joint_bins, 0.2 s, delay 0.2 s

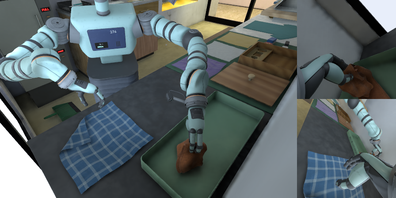R joints 81 51 -42 96 119 -89 5, 561 -80 892, 0 0 -100, 21 98 0, 40, tips 13 13 104, 18 66 105, 3 66 106. L joints 95 52 -73 59 75 -33 36, 817 209 889, 39 -10 -91, -89 23 -41, 5, tips 14 -31 103, 18 -49 105, 3 -48 105. Torso joints 126. Base. Camera 1064 33 1310, -75 15 -65, 21 98 -1

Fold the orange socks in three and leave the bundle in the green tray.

128 128 128 128 128 128 128 128 128 128 128 128 128 128 128 128 128 113 138 140 139 161 130 83 0 128 128 128 128 128 128 128 128 128 128 128 128 128
